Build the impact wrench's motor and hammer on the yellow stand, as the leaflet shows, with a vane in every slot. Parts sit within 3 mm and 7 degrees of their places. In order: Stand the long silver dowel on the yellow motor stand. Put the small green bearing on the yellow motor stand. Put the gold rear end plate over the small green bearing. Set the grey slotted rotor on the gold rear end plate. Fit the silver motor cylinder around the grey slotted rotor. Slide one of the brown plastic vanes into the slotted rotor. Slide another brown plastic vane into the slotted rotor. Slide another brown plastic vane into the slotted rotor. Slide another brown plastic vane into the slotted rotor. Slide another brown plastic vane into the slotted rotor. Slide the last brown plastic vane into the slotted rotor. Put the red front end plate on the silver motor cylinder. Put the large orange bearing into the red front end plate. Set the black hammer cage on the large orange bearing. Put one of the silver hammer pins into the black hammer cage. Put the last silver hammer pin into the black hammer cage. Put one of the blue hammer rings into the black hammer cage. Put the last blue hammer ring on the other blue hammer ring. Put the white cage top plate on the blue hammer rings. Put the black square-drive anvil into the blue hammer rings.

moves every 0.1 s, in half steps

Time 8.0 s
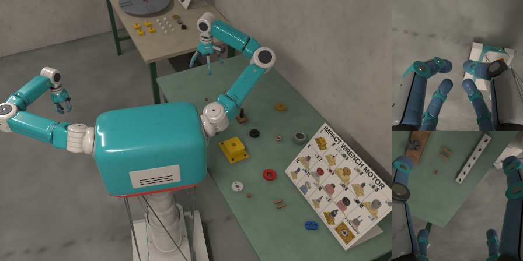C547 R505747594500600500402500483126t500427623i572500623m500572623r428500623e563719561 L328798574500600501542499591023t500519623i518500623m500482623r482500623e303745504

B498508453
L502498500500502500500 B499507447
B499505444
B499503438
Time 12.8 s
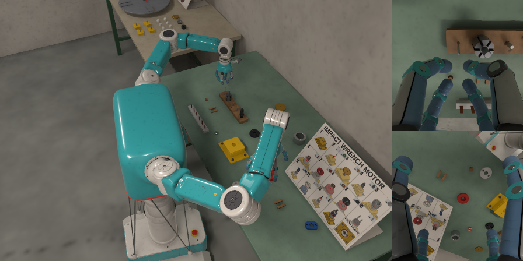C547 R557748448500600500475500597126t500427623i572500623m500572623r428500623e525719387 L528800629500600500594500465023t500519623i518500623m500482623r482500623e456746643

R491494493 L511528506
R495498495 L510532500
R500500498 L506524501
R497496496 L502510498
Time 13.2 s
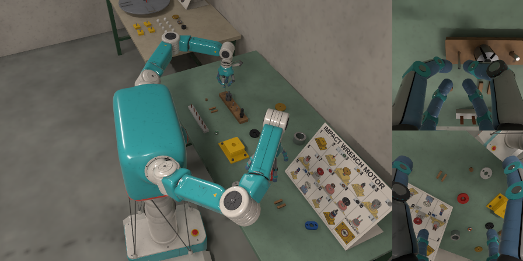C547 R557748448500600500475500597126t500427623i572500623m500572623r428500623e526719387 L530806629500600500594500466023t500519623i518500623m500482623r482500623e459749642

hold
L498496498
hold
R500498500
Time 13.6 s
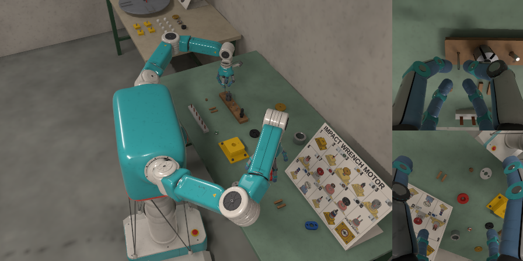C547 R556748447500600500475500597126t500427623i572500623m500572623r428500623e526719386 L531806629500600500594500466023t500519623i518500623m500482623r482500623e459750642

Lt500499500i499500500m500501500r501500500
L498500498t500497499i496500499m500504499r504500499
R498496498500502500500 L501510496500502500500t500489495i484500492m500515493r516500492
L501522496t500496498i493500497m500506497r507500497
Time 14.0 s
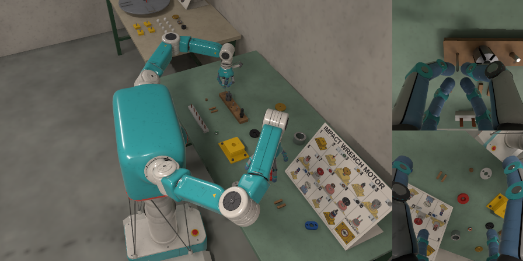C547 R556748447500600500476500597126t500427623i572500623m500572623r428500623e526719386 L531808629500600500594500465010t500512621i510500620m500489620r490500620e459750642

L500528500t500490495i485500492m500515492r515500492
L498526500t500501501i501500501m500499501r499500501
L498518500t500495497i493500496m500508496r507500496
L498512498t500492495i487500492m500513492r513500492
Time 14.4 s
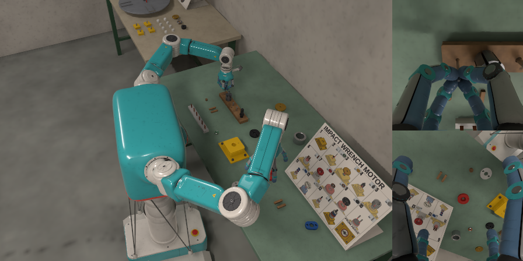C547 R556748447500600500476500597126t500427623i572500623m500572623r428500623e525719386 L531814629500600500594500465001t500509619i507500618m500494618r493500618e460753642

Lt500497499i495500498m500505498r505500498
L498498500t500499500i498500499m500500501r502500499
Li499500500m500499501r501500500
Lt500500501i500500501m500497501r500500501
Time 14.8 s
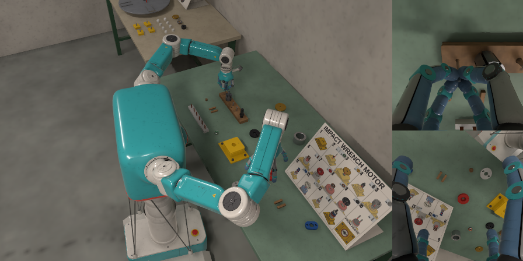C547 R556748447500600500476500597126t500427623i572500623m500572623r428500623e525719386 L531814629501600500594499465001t500509620i507500619m500495618r493500619e460753642

Lt500497499i495500498m500502499r505500498
Lt500496498i494500496m500505497r506500496
Lt500494497i491500495m500508496r509500495
Lm500506497
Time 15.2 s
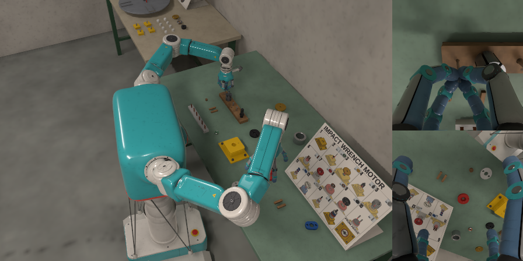C547 R556748447500600500476500597126t500427623i572500623m500572623r428500623e525719386 L531814629500600500594500465000t500509620i506500619m500496618r494500619e460753642

Li492500496m500505498r508500496
hold
hold
hold
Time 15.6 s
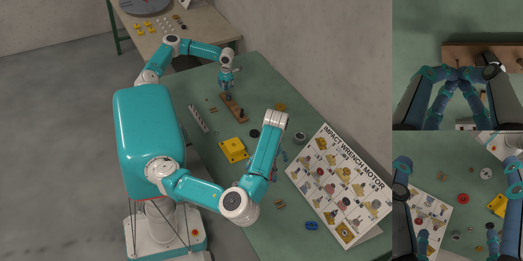C547 R556748447500600500476500597126t500427623i572500623m500572623r428500623e525719386 L531814629500600500594500465000t500509620i506500619m500496618r494500619e460753642

L498490500t500494497i492501496r508501496
L498476500
L500456498
L500440498
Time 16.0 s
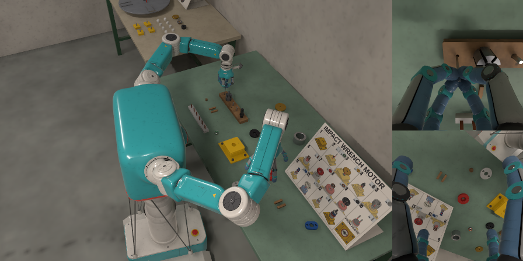C547 R556748447500600500476500597126t500427623i572500623m500572623r428500623e525719386 L531808629500600500594500465000t500509620i506500620m500495619r494500619e459751642

R498498500 L500430498
L499430492
L500442476i492501495r508501495
R498496500 L502458455i491501495r508501495
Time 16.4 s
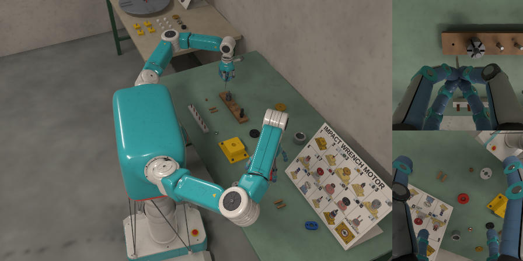C547 R556748447500600500476500597126t500427623i572500623m500572623r428500623e526719386 L531795625501600500594499465000t500509620i506500620m500495619r494500619e460746642

L507476432i491501495r508501495
L509488413i491501494r508501495
L511494397i491501494r508501495
L512496382i491501494m500506496r508501495
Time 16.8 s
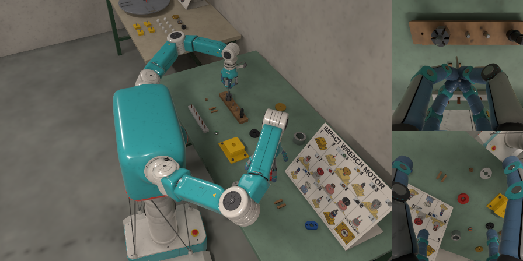C547 R556748447500600500476500597126t500427623i572500623m500572623r428500623e526719386 L533793606501600500594500465000t500509620i506500619m500495619r494500619e467747639

L513496376i492501495r508501495e567504466
L511496376i491501495r508501495
L511494376i492501495r508501495
L511496376i491501494r508501495
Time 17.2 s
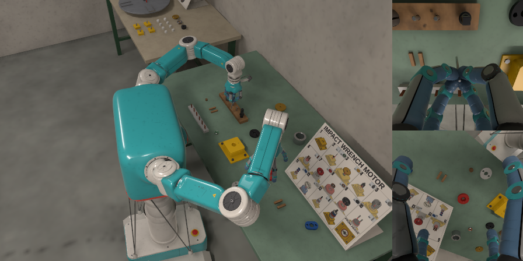C547 R556748447500600500476500597126t500427623i572500623m500572623r428500623e526719386 L537793579500600500594500465000t500509620i506500619m500495619r494500619e483748630

L513496376498500500500i491501494r508501495
L513496376i491501495r508501495
L512496378500500500500i491501495r508501495
L509496387i491501495r508501495
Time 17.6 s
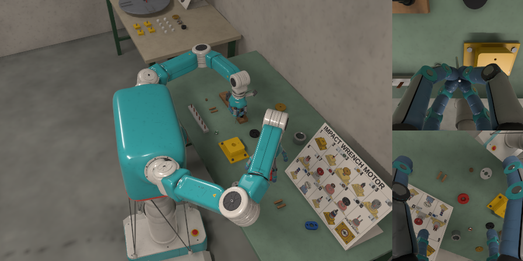C547 R556748447500600500476500597126t500427623i572500623m500572623r428500623e526719386 L540793553500600500594500465000t500509620i506500619m500495619r494500619e499749615

L507496401i491501494r508501495
L506500418i491501494r508501495
L506512438i491501494r508501495
L503530457i492501495r508502495
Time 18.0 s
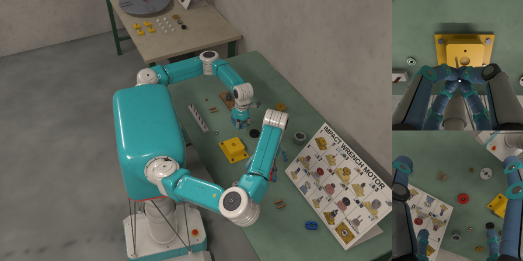C547 R556748447500600500476500597126t500427623i572500623m500572623r428500623e526719386 L542794537500600500594500465000t500509620i506500619m500495619r494500619e508750601

L502536475i491502495r508502495
L500528490i491502495r508502495
L498514498i491502495r508502495
Li491502494r508502495
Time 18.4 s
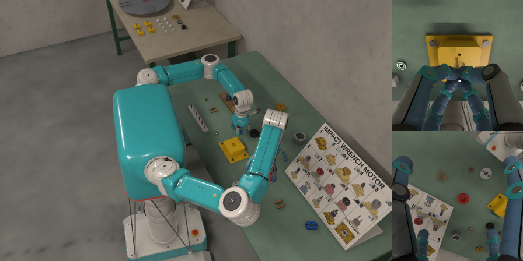C547 R556748447500600500476500597126t500427623i572500623m500572623r428500623e526719386 L542801534500600500594500465000t500509620i506500620m500495619r494500619e509753598

Li491502494r508502495
Li491502494r508502495
Li491502495r508502495
L498496498500500498500i491502494r508502495
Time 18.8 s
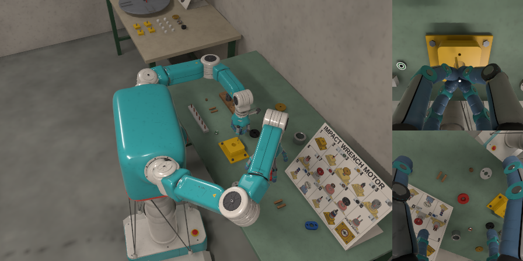C547 R556748447500600500476500597126t500427623i572500623m500572623r428500623e526719386 L542801534500600500594500465000t500509620i506500619m500495618r494500619e509753598

L498498498497500494500t500494496i491502495r508502495
L498498498495500493500i491502494r508502495
L496496499493500493500i491502495r508502495
L495500497495500493500i491502495r508502496
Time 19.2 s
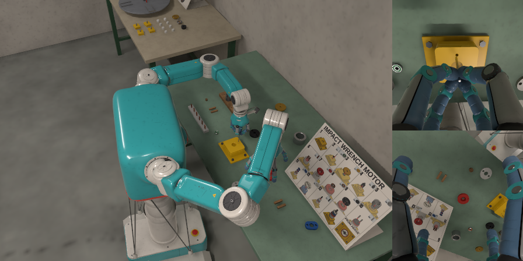C547 R556748447500600500476500597126t500427623i572500623m500572623r428500623e526719386 L542801534505600496593494465000t500509620i506500619m500495618r494500619e508754600

L496504499497500494500i491502495r508502496
L498506500i491502495r508502496
L498506500i491502494r508502495
L498508498i491502495r508502495
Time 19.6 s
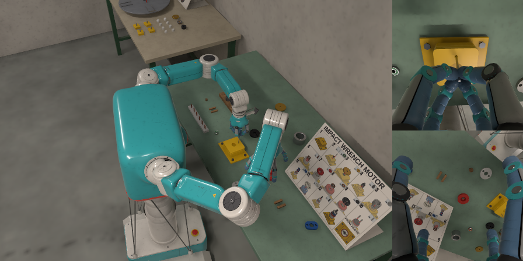C547 R556748447500600500476500597126t500427623i572500623m500572623r428500623e526719386 L542803534507600495593492465000t500509620i506500619m500495618r494500619e507755601

L498514498i491502495r508502495
L498514500i491502494r508502495
L498512500i491502494r508502495
L498506500i491502494r508502495
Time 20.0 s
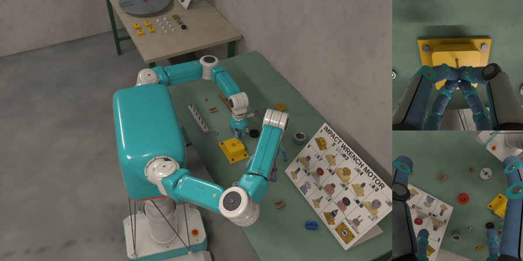C547 R556748447500600500476500597126t500427623i572500623m500572623r428500623e526719386 L542807534507600495593492465000t500509620i506500619m500495618r494500619e507757601

Li491502494r508502495
Li491502495r508502495
Li491502494r508502495
Lt500494497i494502497r504502498
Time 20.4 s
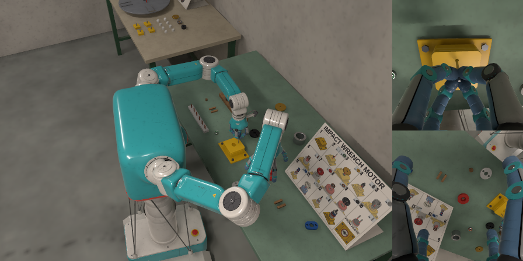C547 R556748447500600500476500597126t500427623i572500623m500572623r428500623e526719386 L542807534507600495593492465000t500509620i506500619m500495618r494500619e507758601

Lt500498499i497502499m500502499r502502499
Lt500513505i521501508m500484507r477501509
Lt500539509i560501506m500465511r441501507
Lt500556504i576500496m500445507r424500496
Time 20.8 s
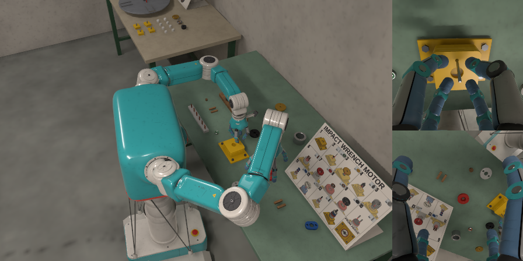C547 R556748447500600500476500597126t500427623i572500623m500572623r428500623e526719386 L542807534507600495593492465043t500532628i538500629m500476627r462500630e507758601

Lt500549498i569500484m500447499r436500487
Lt500527495m500462495r457500480
Lt500513496m500478495r479500487
Lt500506498i509500493m500490497r489500491
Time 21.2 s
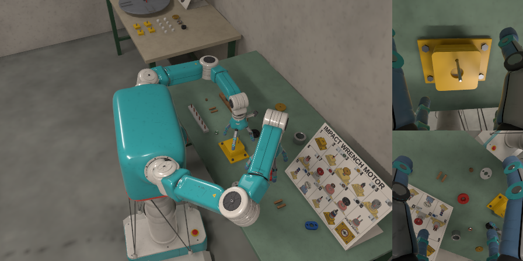C547 R556748447500600500476500597126t500427623i572500623m500572623r428500623e526719386 L542807534507600495593492465126t500571624i592500612m500429624r408500612e507758601

Lr494500495
Lt500500499i503500497m500500499
L498488498t500490500m500509500
L498476498t500488500m500511500
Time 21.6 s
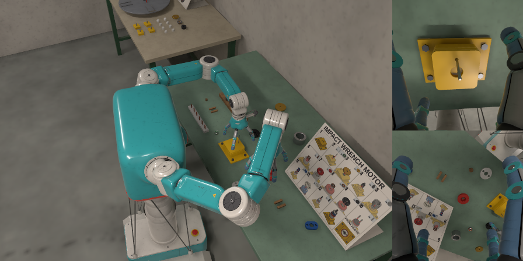C547 R556748447500600500476500597126t500427623i572500623m500572623r428500623e526719386 L541806533507600495593492465121t500567624i594500611m500433624r404500608e507757601

L495458505500504500500t500488500i502500498m500511500
L488444512500508500500t500492499m500510499
L476452524502514500500t500494499m500510499
L462474539504524501500t500495500m500510500
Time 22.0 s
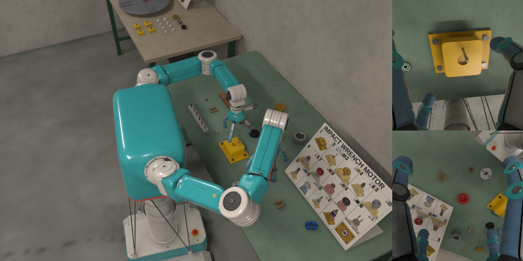C547 R556748447500600500476500597126t500427623i572500623m500572623r428500623e526719386 L538797537507600496590492457097t500556623i593500611m500446623r404500608e506752604

L450494553505534503500t500495500m500511500
L438508565505540505500t500493500m500512498
L433512570505542505500t500492500m500512495
L437514568505540505500t500492500m500512491
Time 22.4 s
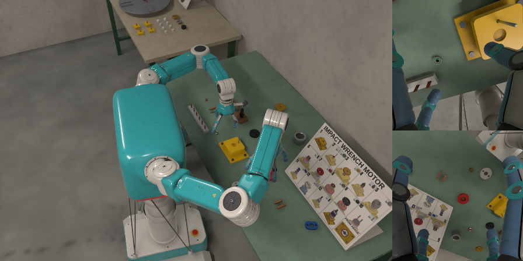C547 R556748447500600500476500597126t500427623i572500623m500572623r428500623e526719386 L527799550503600498576496435078t500549623i593500611m500458621r404500608e497753617

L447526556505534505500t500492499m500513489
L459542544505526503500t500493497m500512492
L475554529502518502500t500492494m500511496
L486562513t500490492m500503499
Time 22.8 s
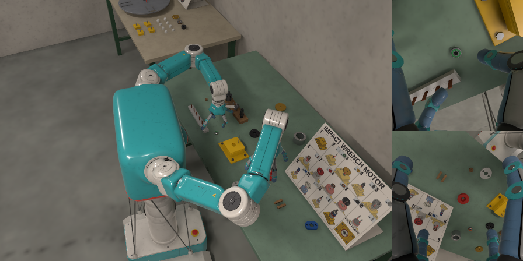C547 R556748447500600500476500597126t500427623i572500623m500572623r428500623e526719386 L517809560501600500561500421051t500538619i594500611m500474611r404500608e489757626

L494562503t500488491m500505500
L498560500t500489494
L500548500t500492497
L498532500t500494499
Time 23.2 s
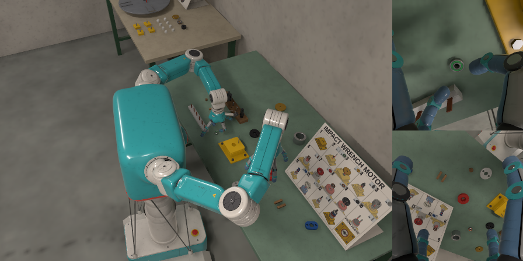C547 R556748447500600500476500597126t500427623i572500623m500572623r428500623e525719386 L517822560500600500561500421035t500526612i594500611m500477611r404500608e487764626

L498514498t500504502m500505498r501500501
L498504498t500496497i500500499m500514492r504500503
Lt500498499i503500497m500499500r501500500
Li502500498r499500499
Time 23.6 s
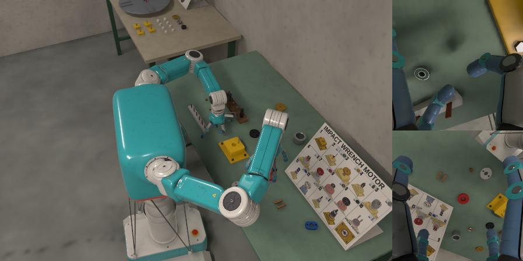C547 R556748447500600500476500597126t500427623i572500623m500572623r428500623e525719386 L517823560500600500561500421026t500523610i592500612m500483608r406500610e487766626

Li502500498
L500488500i502500498
L500476500i502500498
L498462500i505500496
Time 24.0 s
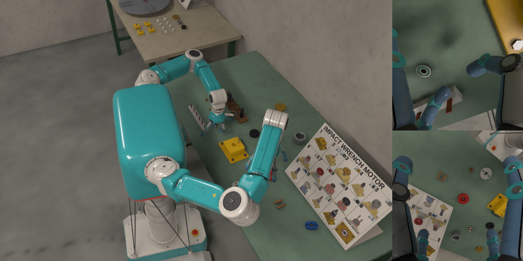C547 R556748447500600500476500597126t500427623i572500623m500572623r428500623e525719386 L517820560500600500561500421032t500523611i591500613m500477611r403500608e487765626

L498450500
L500452510500490500500
L498466523500476500500
L496482535500464502500
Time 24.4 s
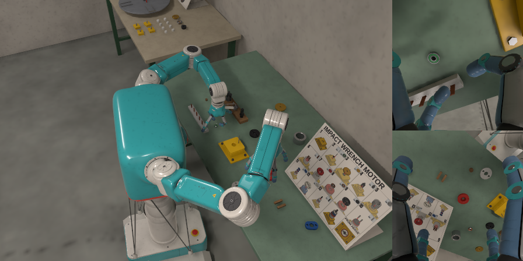C547 R556748447500600500476500597126t500427623i572500623m500572623r428500623e525719386 L517813563500600500570500428032t500523611i596500609m500477611r403500608e486760628

L496494545500454502500
L498506545500454500500
L497516539500460500500e469496522
L497528527500472500500
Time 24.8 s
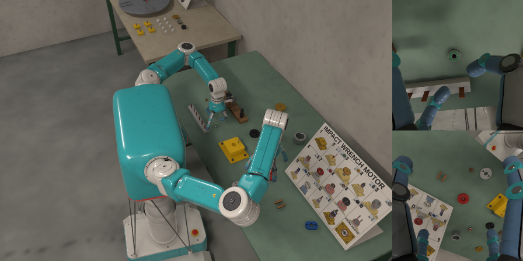C547 R556748447500600500476500597126t500427623i572500623m500572623r428500623e526719386 L516815572500600500589500454032t500523611i596500609m500477611r403500608e479759633

L498538513502486500500
L499538504
L500526500
L498514500
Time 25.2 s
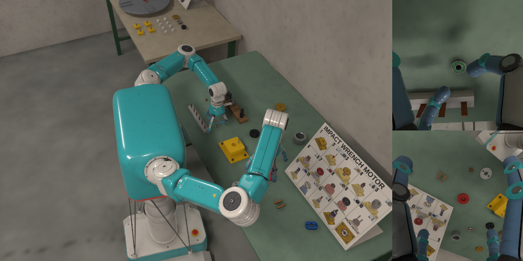C547 R556748447500600500476500597126t500427623i572500623m500572623r428500623e526719386 L516823573500600500590501457032t500523611i596500609m500477611r403500608e478762633

hold
hold
L500496498
L500502498
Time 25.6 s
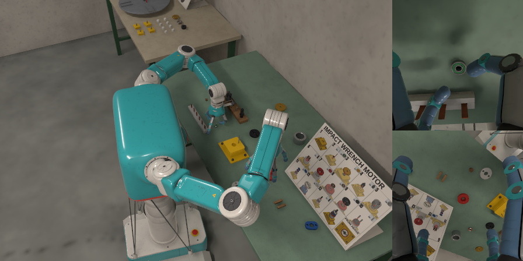C547 R556748447500600500476500597126t500427623i572500623m500572623r428500623e525719386 L516823573500600500590500457032t500523611i596500609m500477611r403500608e477763633

L500512498
L500520498
L500524500
L498520500
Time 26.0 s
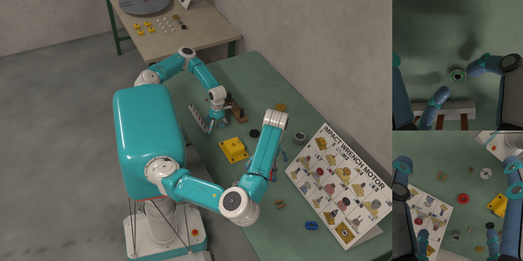C547 R556748447500600500476500597126t500427623i572500623m500572623r428500623e525719386 L517828573500600500590501457032t500523611i596500609m500477611r403500608e478766633

L498510500
L498502500
hold
hold
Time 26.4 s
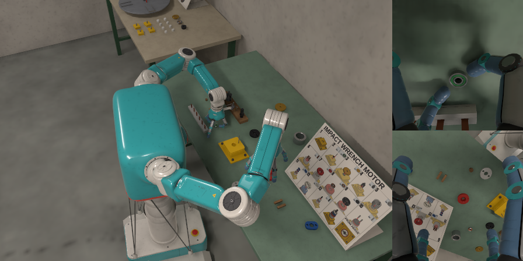C547 R556748447500600500476500597126t500427623i572500623m500572623r428500623e525719386 L517830573500600500590500457032t500523611i596500609m500477611r403500608e477767633

hold
Lt500495500m500505500
hold
Lm500505500
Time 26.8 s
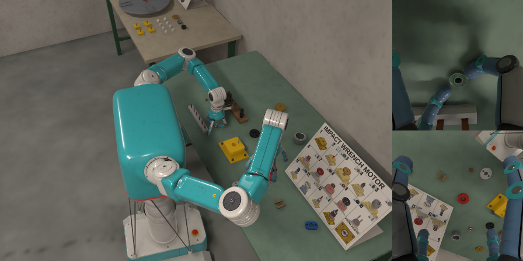C547 R556748447500600500476500597126t500427623i572500623m500572623r428500623e526719386 L517830573500600500590500457025t500519611i596500609m500481611r403500608e477767633

Lt500496500m500505500
Lm500505500
Lt500497500m500505500
Lt500496500m500505500
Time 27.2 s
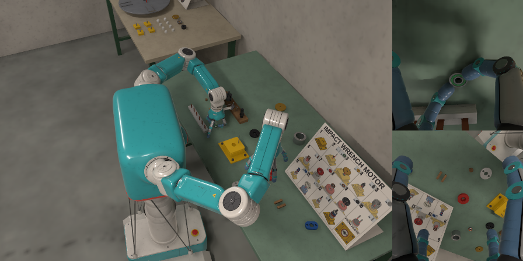C547 R556748447500600500476500597126t500427623i572500623m500572623r428500623e526719386 L516829573500600500590500457018t500516611i596500609m500485611r403500608e477767633

Lt500500499m500502498
Lt500498498i498500501m500505496r504500503
Lt500498497i495500504m500506495r505500504
Lt500496498i494500505m500505497r505500504
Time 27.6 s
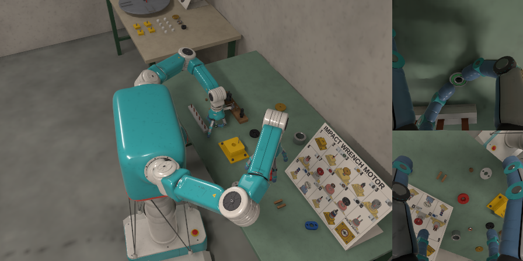C547 R556748447500600500476500597126t500427623i572500623m500572623r428500623e526719386 L517829573500600500590500457017t500516611i591500613m500486610r407500611e477767633

Li496500503r505500504
Li498500501r505500504
Li499500501r505500504
Lr506500504
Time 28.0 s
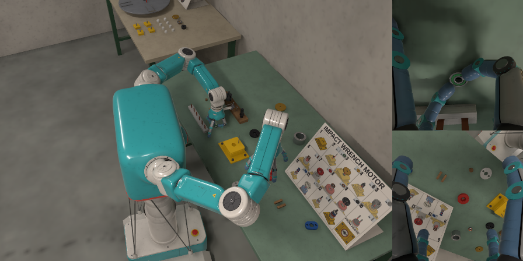C547 R556748447500600500476500597126t500427623i572500623m500572623r428500623e526719386 L517829573500600500590500457017t500516611i586500617m500486611r412500615e477767633

hold
L498492498r506500504
L500478498
L500452500r506500503
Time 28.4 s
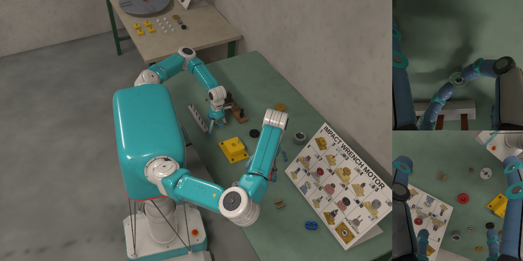C547 R556748447500600500476500597126t500427623i572500623m500572623r428500623e526719386 L516827573500600500590501457017t500516611i587500616m500486611r418500619e478766633

L500426498r503500501
L506412487
L513414467r501500500
L525424445498500500500
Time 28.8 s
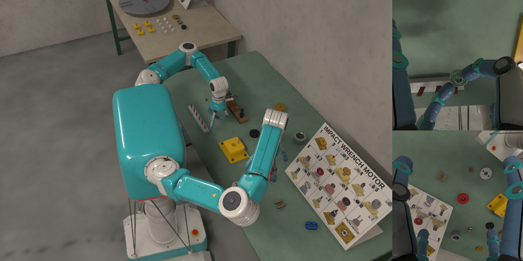C547 R556748447500600500476500597126t500427623i572500623m500572623r428500623e526719386 L519810568500600500590500457017t500516611i587500616m500486611r421500620e481758631

L533436423
L541446406500500500500
L545456397
L544464401
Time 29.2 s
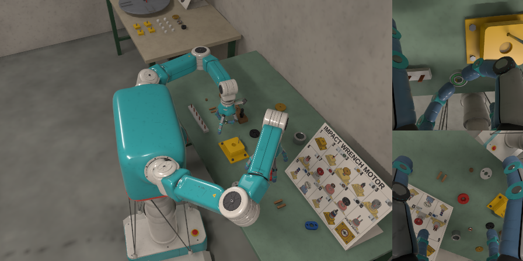C547 R556748447500600500476500597126t500427623i572500623m500572623r428500623e526719386 L528799548500600500590500456017t500516611i587500616m500486611r421500620e498754616

L538472412
L532486427500502498500
L526500439
L518520454
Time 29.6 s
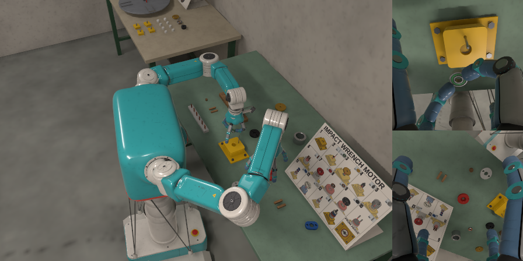C547 R556748447500600500476500597126t500427623i572500623m500572623r428500623e526719386 L535798533500600500590500456017t500516611i587500616m500486611r421500620e508753601

L512540474
L504548489
L500548498
L498544498
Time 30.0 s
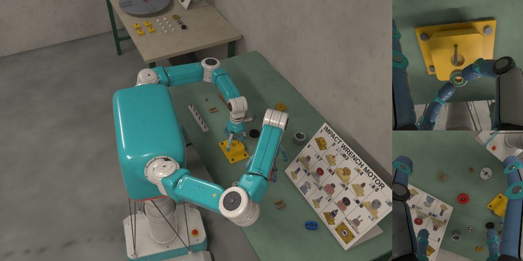C547 R556748447500600500476500597126t500427623i572500623m500572623r428500623e526719386 L537807531500600500590500456017t500516611i587500616m500486611r421500620e509758597

L498542500
L498536500
L498528500
L498516500
